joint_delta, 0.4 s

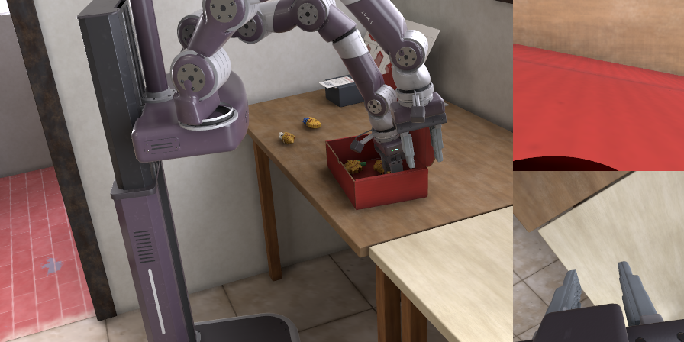R joints 21 33 14 95 5 31 -111, 485 -342 221, 13 -1 -99, 99 -7 13, 45. L joints -29 82 -13 84 -13 21 45, 510 -36 19, 15 1 -99, 9 -100 0, 50. Torso joints 773. Base. Camera 122 -1425 754, 2 90 -43, 99 -8 -11

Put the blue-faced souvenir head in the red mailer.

L499501501500494498506511 B500500500
